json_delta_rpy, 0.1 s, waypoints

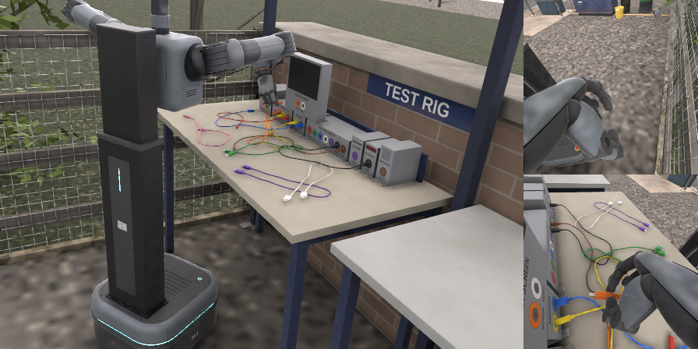R 563 -200 974, 32 -33 -89, -91 -37 -19, 0, tips 17 34 108, 25 55 109, 6 45 64, -14 42 56. L 281 438 991, 5 47 -88, 97 18 15, 18, tips 17 -22 108, 26 -71 109, 6 -44 74, -13 -41 66. Base. Camera -1252 -1207 1568, 79 46 -41, 53 -85 7

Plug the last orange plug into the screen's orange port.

{"right": {"position": {"x": 36.2, "y": 17.3, "z": -0.5}, "rotation": {"roll": -1.0, "pitch": -0.9, "yaw": 14.0}, "grip": 0.01, "thumb": {"thumb_x": 2.4, "thumb_y": 11.6, "thumb_z": -5.5}, "index": {"index_x": -1.0, "index_y": -10.5, "index_z": -6.6}, "middle": {"middle_x": 0.0, "middle_y": 0.0, "middle_z": -0.1}, "ring": {"ring_x": 0.0, "ring_y": 0.0, "ring_z": -0.1}}, "left": {"position": {"x": -0.2, "y": 0.2, "z": 0.9}, "rotation": {"roll": 0.0, "pitch": -0.3, "yaw": -0.9}, "grip": 0.18, "thumb": {"thumb_x": 0.1, "thumb_y": 0.0, "thumb_z": 0.1}, "index": {"index_x": 0.2, "index_y": 0.0, "index_z": 0.0}, "middle": {"middle_x": 0.0, "middle_y": -0.4, "middle_z": -0.3}, "ring": {"ring_x": -0.2, "ring_y": -0.1, "ring_z": -0.5}}, "base": {"forward": 0.4, "left": 0.0, "turn_left": 0.0}}
